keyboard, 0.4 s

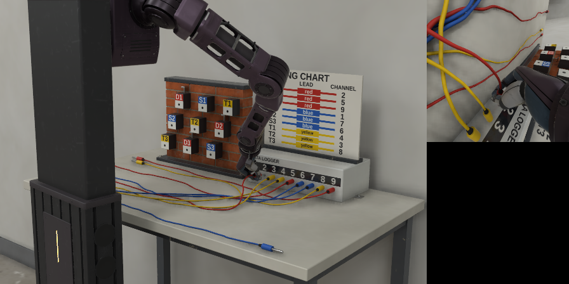R 138 527 1868, 60 73 33, -72 32 62, 0, tips 12 35 103, 15 42 103, 5 38 53, -8 35 47, -18 35 43. Base. Camera 561, 0 22 98, 100 0 0

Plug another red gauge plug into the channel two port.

> d4 r1 w4 thumb 0 1 -1 ring 0 1 -2
